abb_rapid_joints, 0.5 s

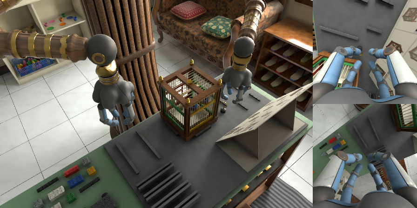R joints 74 85 -103 126 78 -82 38, 521 -358 340, 0 0 -100, 97 26 0, 31, tips 0 -25 179, 24 0 179, 0 25 179, -25 0 178. L joints 54 59 -109 105 55 -82 -59, 578 198 131, 0 1 -100, 46 89 1, 40, tips 0 30 179, 30 0 179, 0 -30 179, -30 0 179. Torso joints 541. Base. Camera 1054 -528 973, -58 35 -73, 58 81 -7
T_ROB_R: MoveAbsJ [74.4,84.7,-103.2,125.8,77.9,-82.5,37.7], vmax, fine, tool0;
T_ROB_R: g_MoveTo 30.9;
T_ROB_R: Set_thumb [0.0,-25.1,178.7];
T_ROB_R: Set_index [24.5,-0.3,179.0];
T_ROB_R: Set_middle [0.3,25.3,178.8];
T_ROB_R: Set_ring [-24.8,-0.3,178.4];
T_ROB_L: MoveAbsJ [54.4,59.3,-109.3,104.8,54.6,-81.8,-58.9], vmax, fine, tool0;
T_ROB_L: g_MoveTo 39.6;
T_ROB_L: Set_thumb [0.0,29.6,179.1];
T_ROB_L: Set_index [29.6,-0.1,178.9];
T_ROB_L: Set_middle [0.3,-29.6,178.8];
T_ROB_L: Set_ring [-29.8,-0.2,178.9];
Set_torso [540.8];
Set_base [0.0,0.0,0.0];

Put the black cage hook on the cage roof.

T_ROB_R: g_MoveTo 30.6;
T_ROB_R: Set_thumb [0.0,-25.8,178.7];
T_ROB_R: Set_index [24.4,-0.4,179.1];
T_ROB_R: Set_middle [0.3,25.8,178.4];
T_ROB_R: Set_ring [-24.7,-0.4,178.4];
T_ROB_L: MoveAbsJ [53.7,56.8,-111.5,103.5,51.8,-80.2,-57.7], vmax, fine, tool0;
T_ROB_L: g_MoveTo 40.2;
T_ROB_L: Set_thumb [0.0,30.2,179.1];
T_ROB_L: Set_index [29.8,-0.1,178.8];
T_ROB_L: Set_middle [0.3,-29.7,178.7];
T_ROB_L: Set_ring [-29.7,-0.5,179.2];
Set_base [0.0,-0.1,0.0];
